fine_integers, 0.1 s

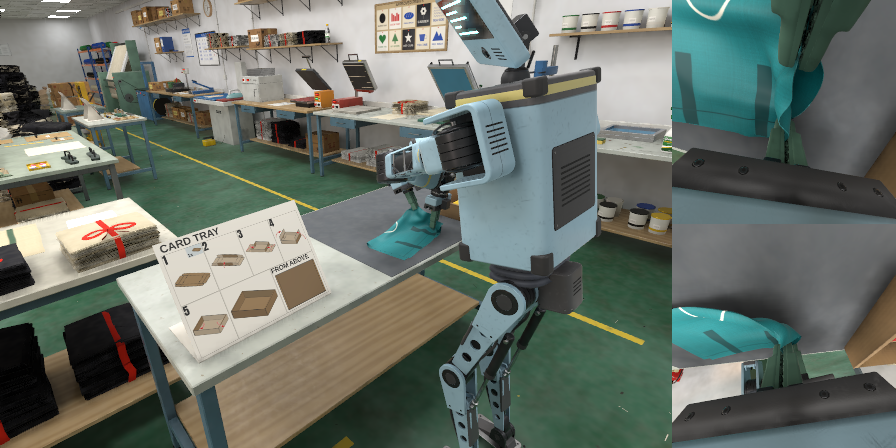R 431 -104 893, -53 -3 -85, 11 -99 -3, 2. L 350 -118 836, 9 9 -99, 10 -99 -8, 2. Base. Camera -525 1073 1474, 71 -58 -40, -64 -76 -5
43145,-10418,89280,-30116,-1811,8640,186,35023,-11774,83601,-30498,-1531,-1436,225,0,0,0

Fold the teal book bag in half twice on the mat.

43149,-10431,89254,-30121,-1814,8644,423,35082,-11824,84703,-30726,-1589,-1465,0,-2,-3,-1
